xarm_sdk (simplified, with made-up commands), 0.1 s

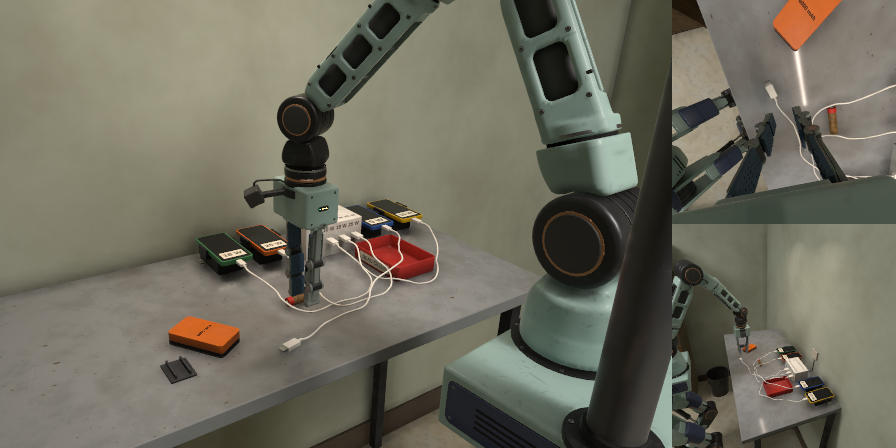R 423 119 891, 1 0 -100, 100 -4 1, 32. Base. Camera -223 608 1316, 71 -61 -36, -64 -77 3
arm.set_servo_cartesian([423.2, 119.2, 891.5, 179.6, 0.0, 87.7])
arm.set_gripper_position(195)
base.move(0.0, 0.0, 0.0)

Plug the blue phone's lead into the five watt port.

arm.set_servo_cartesian([409.8, 147.8, 875.5, 179.6, -0.5, 94.7])
base.move(0.2, 0.0, 0.0)
